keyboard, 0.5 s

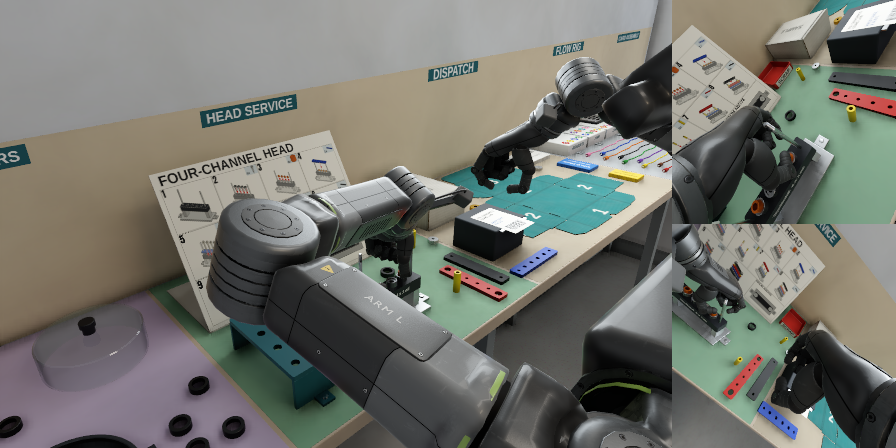R 289 337 827, 0 100 0, -77 -1 64, 12, tips 17 28 107, 18 66 108, 6 43 74, -10 41 66, -22 39 59. L 98 459 768, 7 100 4, 18 3 -98, 10, tips 17 -30 103, 17 -66 108, 6 -43 74, -10 -40 66, -22 -39 59. Base. Camera 1390, -2 43 90, 100 4 0

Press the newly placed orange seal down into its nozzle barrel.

R> d1 s1 x1 L> s1 z3 thumb 0 2 2
